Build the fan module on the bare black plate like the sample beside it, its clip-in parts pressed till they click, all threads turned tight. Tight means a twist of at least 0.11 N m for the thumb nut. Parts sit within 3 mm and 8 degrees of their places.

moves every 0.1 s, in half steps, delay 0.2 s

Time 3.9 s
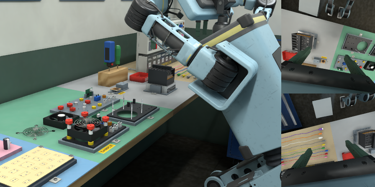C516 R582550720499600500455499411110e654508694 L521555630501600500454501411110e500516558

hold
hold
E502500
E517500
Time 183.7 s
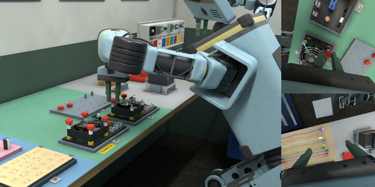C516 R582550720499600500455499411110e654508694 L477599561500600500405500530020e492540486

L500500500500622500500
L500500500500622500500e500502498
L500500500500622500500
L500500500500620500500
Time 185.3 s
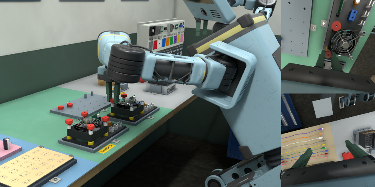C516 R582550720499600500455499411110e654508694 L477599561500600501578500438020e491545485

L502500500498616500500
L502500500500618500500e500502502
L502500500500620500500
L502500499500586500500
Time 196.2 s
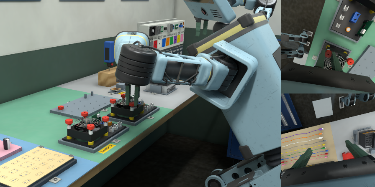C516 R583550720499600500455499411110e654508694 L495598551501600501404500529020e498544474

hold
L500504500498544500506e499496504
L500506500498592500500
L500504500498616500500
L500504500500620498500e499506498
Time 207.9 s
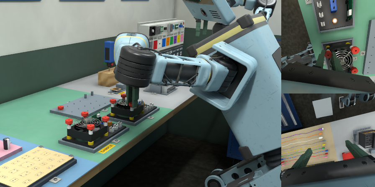C516 R582549720499600500455500411110e654508694 L495599551500600500449500586021e497545474

L500500500500616500495
L500500500500616500500
L500500500500616500500e500502500
L500500500500616500500
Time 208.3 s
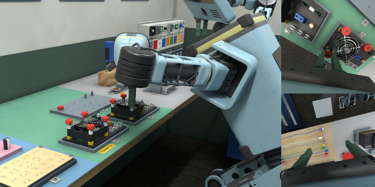C516 R582550720499600500455499411110e654508694 L495599551500600500531499595020e497546475

L500500500500614500500
L500500500500614500500e500500498
L500500500500616500500
L500500500500616500500
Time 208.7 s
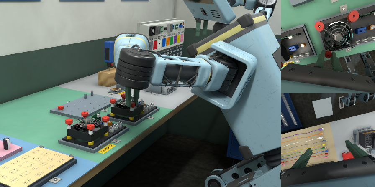C516 R582550720499600500455499411110e654508694 L495599551500600501592499539020e497546474

L500500500500616500500
L500500500500616500500e500500498
L500500500500616500500
L500500500500614500500
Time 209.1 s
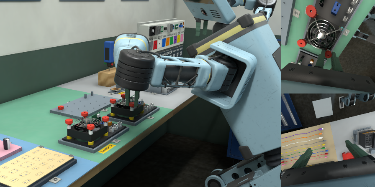C516 R582550720499600500455499411110e654508694 L495599551501600501590500456020e497547474

L500500500500614500500
L500500500500616500500e500500500
L500500500500616500500
L500500500500616500500
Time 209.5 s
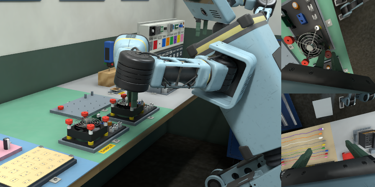C516 R582550720499600500455499411110e654508694 L495599551501600500526500404020e497548475

L500500500500616500500
L500500500500616500500e500502500
L500500500500616500500
L500500500500614500500
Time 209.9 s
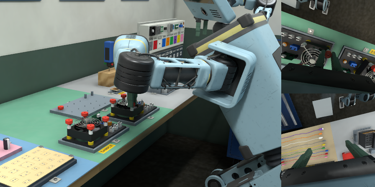C516 R582550720499600500455499411110e654508694 L495599551501600500444501417020e497549475

L500500500500600500500e500502502
L500500500500560500500
hold
hold
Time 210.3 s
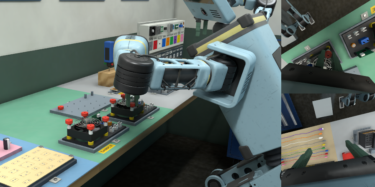C516 R582550720499600500455499411110e654508694 L495599551501600500402501478020e496550475

L500500500500452500510
L500500500500404500509e502492500
L500500500500386500500
L500498500500386500500
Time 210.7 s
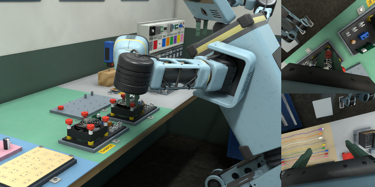C516 R582550720499600500455499411110e654508694 L495599551501600500409501459030e497549475

L500500500500384500500
L500500500500384500500e500496498
L500500500500384500500
L500500500500384500500e502492499
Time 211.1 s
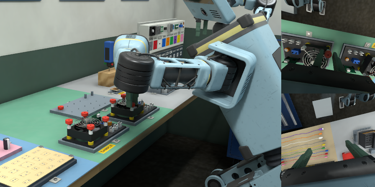C516 R582550720499600500455499411110e654508694 L495599551500600500471500404029e497549475

L500502500500384500500
L500498502502386500500
L500498500502386500500e503496497
L500500498500384500500
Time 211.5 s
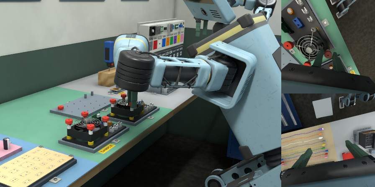C516 R582550720499600500455499411110e654508694 L495599551500600500553500415029e497548475

L500500500500384500500
L500502500500384500500e502492500
L500500500500386500500
L500498500500386500500
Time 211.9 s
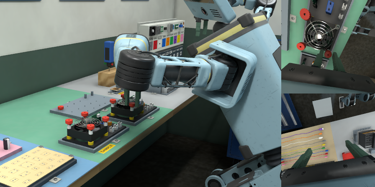C516 R582550720499600500455499411110e654508694 L495599551500600501599500484029e497547474

L500500500500384500500
L500502500500384500500e500496498
L500500500500384500500
L500500500500384500500e502488500
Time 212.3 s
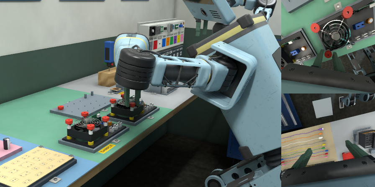C516 R582550720499600500455499411110e654508694 L495599551500600500577499564029e497547474

L500500500500384500500
L500498500500386500500
L500500500500386500500
L500500500500384500500e502492500
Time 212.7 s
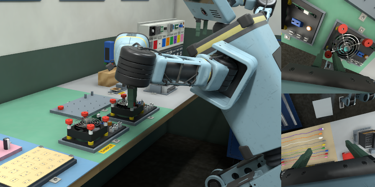C516 R582550720499600500455499411110e654508694 L495599551500600500503500600029e497545474

L500500500500390500486
L500500500500462500500
L500500500500552500500
L500500500500602500500
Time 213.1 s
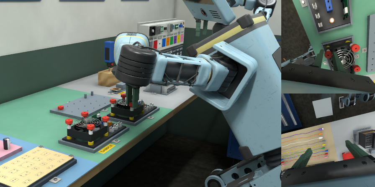C516 R582550720499600500455499411110e654509694 L495599551500600500432500573021e498545474

L500500500500614500500e500498498
L500500500500616500500
L500500500500616500500
L500500500500614500500
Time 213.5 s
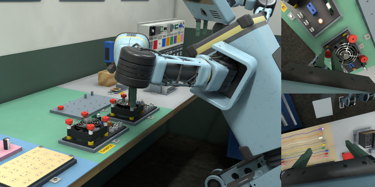C516 R582550720499600500455499411110e654508694 L495599551500600501497499600020e497545474

L500500500500616500500e500502500
L500500500500616500500
L500500500500616500500
L500500500500616500500e500500502
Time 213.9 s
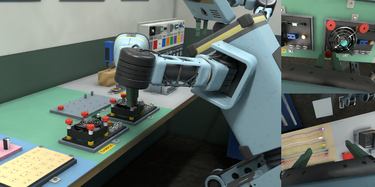C516 R582550720499600500455499411110e654508694 L495599551500600501574499567020e497546474

L500500500500616500500
L500500500500616500500
L500500500500614500500
L500500500500614500500e500502500
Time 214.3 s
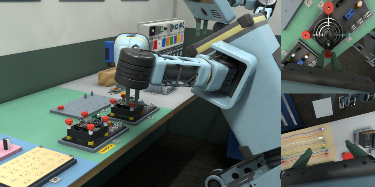C516 R582550720499600500455499411110e654508694 L495599551500600501599500489020e497547475

L500500500500616500500
L500500500500616500500
L500500500500616500500e500500500
L500500500500616500500
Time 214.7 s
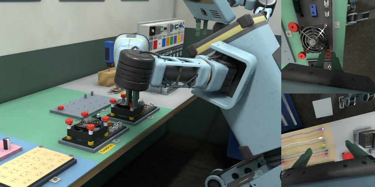C516 R582550720499600500455499411110e654508694 L495599551501600500557500418020e497548475

L500500500500616500500
L500500500500614500500
L500500500500614500500e500502502
L500500500500616500500
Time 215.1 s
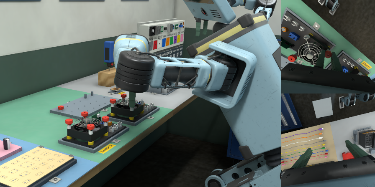C516 R582550720499600500455499411110e654508694 L495599551501600500475501403020e497549475

L500500502500616500500
L500500502500616500500e500498502
L500500500500586500500
L500500500500540500500
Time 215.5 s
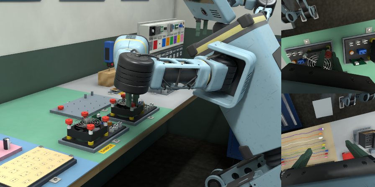C516 R582550720499600500455499411110e654508694 L495599551501600500411501455020e497550475

hold
hold
L500500502500450500510
L500500502500400500509
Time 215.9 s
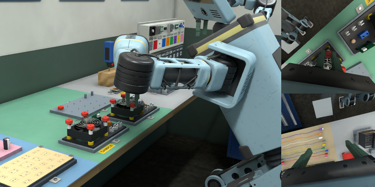C516 R582550720499600500455499411110e654508694 L495599551501600500402501481020e497549475

L500500500500380500500e502494500
L500500498500380500500
L500498500500380500500
L500498500500380500500
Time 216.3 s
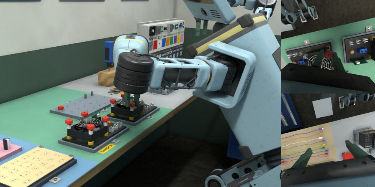C516 R582550720499600500455499411110e654509694 L495599551500600500436500423029e497549475

L500500500500380500500e502490500
L500502500500380500500
L500500500502380500500
L500500500502380500500
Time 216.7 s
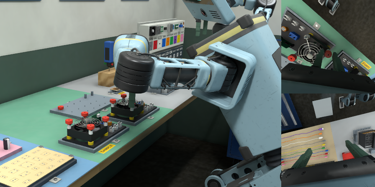C516 R582550720499600500455499411110e654509694 L495599551501600500519500402029e497548475

L500500500500378500500e500496498
L500500500500378500500
L500500500500380500500e501490502
L500500500500380500500
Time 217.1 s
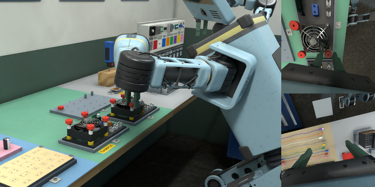C516 R582550720499600500455500411110e654508694 L495599551500600501589500454029e497548474

L500500500500380500500
L500500500500378500500e500496500
L500500500500378500500
L500500500500378500500
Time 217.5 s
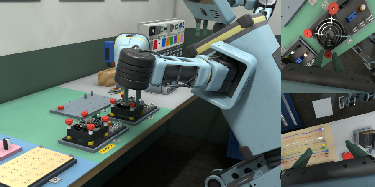C516 R582550720499600500455499411110e654508694 L495599551500600500592500539029e497547475

L500500500500380500500e502492500
L500500500500380500500
L500498500500380500500
L500500500500380500500e500496500
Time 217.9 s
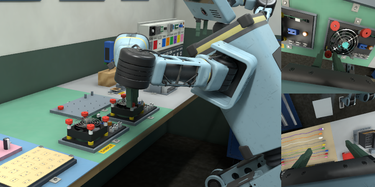C516 R582550720499600500455499411110e654509694 L495599551500600500527500596029e497545475

L500500500500380500500
L500500500500380502500
L500500500500378500500e502492500
L500500500500394500486
